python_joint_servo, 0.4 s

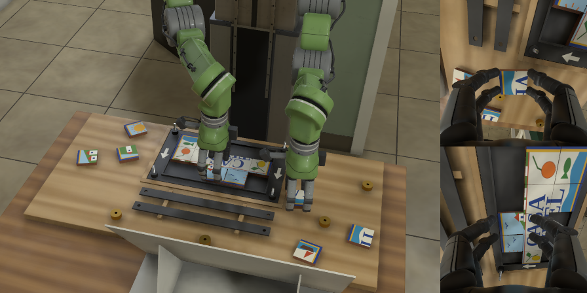R joints -31 1 49 52 132 133 -20, 463 42 56, -6 -1 -100, -100 -5 6, 57, tips 18 -37 146, 18 36 146, -18 36 146, -18 -36 146. L joints 7 17 6 93 115 154 120, 520 253 71, 0 0 -100, -98 -22 -1, 45, tips 18 30 146, 18 -31 146, -18 -30 146, -18 31 146. Torso joints 801. Base. Camera 1417 334 1004, -72 -21 -66, -29 96 1
right.servo_j([-0.547, 0.020, 0.853, 0.915, 2.310, 2.323, -0.357])
right.gripper.move(0.057)
right.move_thumb(0.018, -0.037, 0.146)
right.move_index(0.018, 0.036, 0.146)
right.move_middle(-0.018, 0.036, 0.146)
right.move_ring(-0.018, -0.036, 0.146)
left.servo_j([0.122, 0.297, 0.099, 1.622, 1.999, 2.691, 2.095])
left.gripper.move(0.045)
left.move_thumb(0.018, 0.030, 0.146)
left.move_index(0.018, -0.031, 0.146)
left.move_middle(-0.018, -0.030, 0.146)
left.move_ring(-0.018, 0.031, 0.146)
torso.move(0.801)
base.move(0.000, 0.000, 0.000)

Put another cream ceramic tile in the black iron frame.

right.servo_j([-0.418, -0.150, 0.956, 1.077, 2.234, 2.398, -0.241])
right.gripper.move(0.056)
right.move_thumb(0.018, -0.036, 0.146)
right.move_middle(-0.018, 0.037, 0.146)
left.servo_j([0.004, 0.044, 0.378, 1.634, 1.859, 2.841, 1.244])
left.gripper.move(0.030)
left.move_thumb(0.018, 0.017, 0.143)
left.move_index(0.018, -0.013, 0.142)
left.move_middle(-0.018, -0.011, 0.141)
left.move_ring(-0.018, 0.013, 0.142)
